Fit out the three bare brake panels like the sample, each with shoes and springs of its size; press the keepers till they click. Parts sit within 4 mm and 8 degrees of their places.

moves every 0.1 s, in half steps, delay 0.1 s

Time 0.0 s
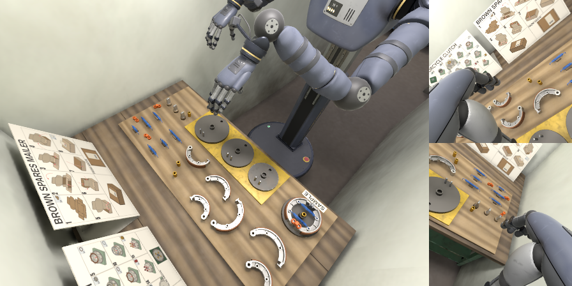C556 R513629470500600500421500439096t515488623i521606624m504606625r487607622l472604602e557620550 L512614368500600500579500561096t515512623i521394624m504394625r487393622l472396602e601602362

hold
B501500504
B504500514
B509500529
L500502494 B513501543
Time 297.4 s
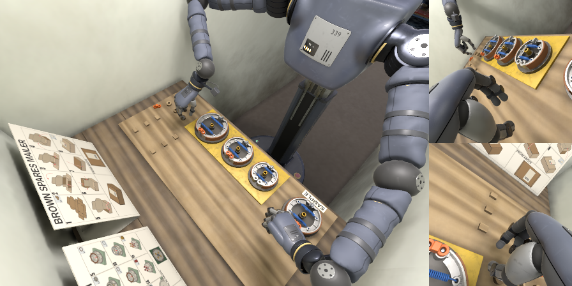C556 R475675403499600501415500447011t515528624i515566625m506543574r490540566l478539559e486595490 L549665284483597517524521405031t515476624i524430625m507430626r490460566l478461560e617617303

Re503508503
Re511526513
Re516534518
Re517538517
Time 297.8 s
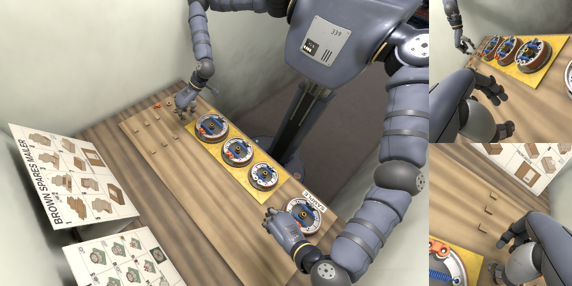C556 R475675403499600501415500447011t515528624i515566625m506543574r490540566l478539559e487597491 L549665284483597517524521405031t515476624i524430625m507430626r490460566l478461560e617617303

Re517536515
Re518534512
Re520536512
Re521538511
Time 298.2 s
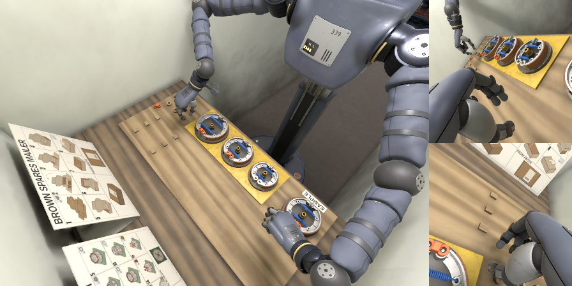C556 R475675403499600501416500447011t515528624i515566625m506543574r490540566l478539559e491605494 L549665284483597517524521405031t515476624i524430625m507430626r490460566l478461560e617617303

Re523542510
Re525542509
Re526544507
Re528544506
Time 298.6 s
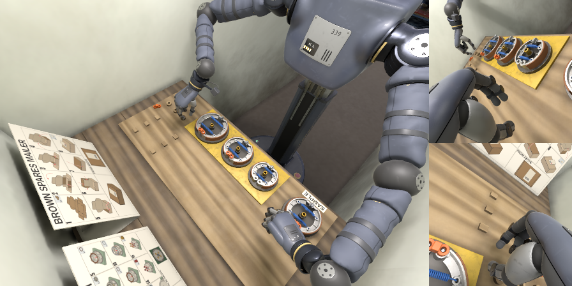C556 R475675403499600501415500447011t515528624i515566625m506543574r490540566l478539559e496614496 L549665284483597517524521405031t515476624i524430625m507430626r490460566l478461560e617617303

Re534550504
Re537552501
Re540554497
Re543556494
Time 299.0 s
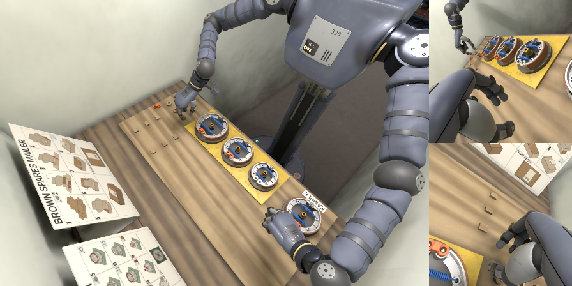C556 R475675403499600501415500447011t515528624i515566625m506543574r490540566l478539559e503624497 L549665284483597517524521405031t515476624i524430625m507430626r490460566l478461560e617617303

Re548558490
Re547552488
hold
hold
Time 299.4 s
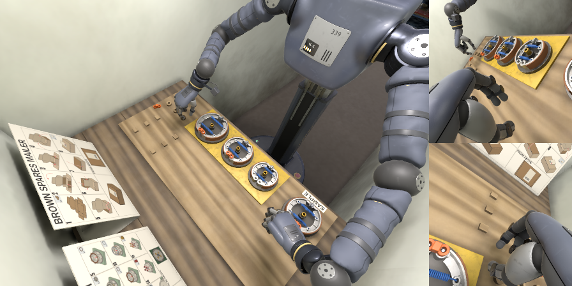C556 R475675403500600501415500447011t515528624i515566625m506543574r490540566l478539559e512636495 L549665284483597517524521405031t515476624i524430625m507430626r490460566l478461560e617617303

Re504504499
hold
hold
R485498512500502500500
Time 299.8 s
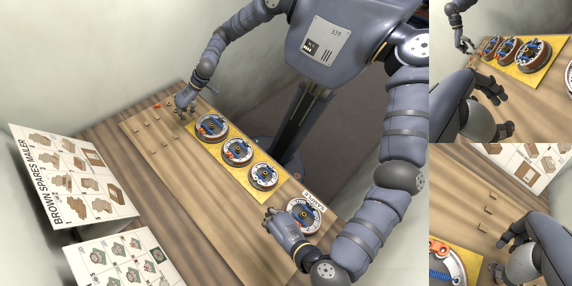C556 R475675403499600501415500447011t515528624i515566625m506543574r490540566l478539559e514637494 L549665284483597517524521405031t515476624i524430625m507430626r490460566l478461560e617617303

R468498528500506500500
R449500544500508500500
R438502555500510500500
R428500563498514501500
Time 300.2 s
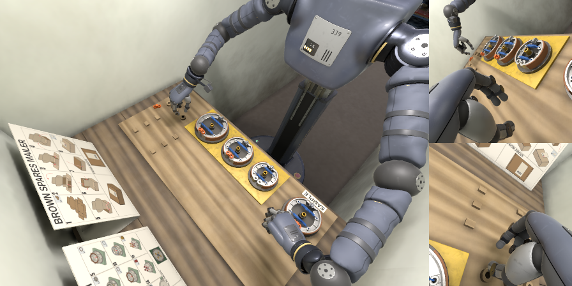C556 R467675410499600501413500450011t515528624i515566625m506543574r490540566l479539559e513634498 L549665284483597517524521405031t515476624i524430625m507430626r490460566l478461560e617617303

R422498565498516501500
R422500565500514500500
R422500565500514500500
R422504565500514500500
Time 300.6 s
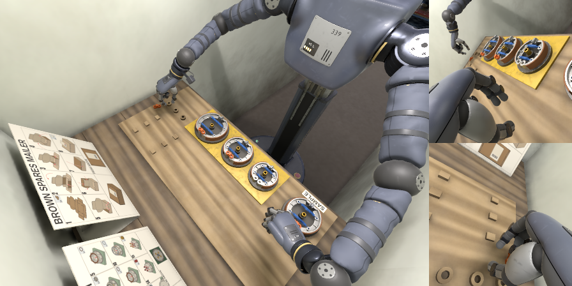C556 R451675424500600501408500460011t515528624i515566625m506543574r490540566l479539559e512627504 L549665284483597517524521405031t515476624i524430625m507430626r490460566l478461560e617617303

R424510564500514500500
R434520556500514500500
R447530545498512501500
R468536528500508500500
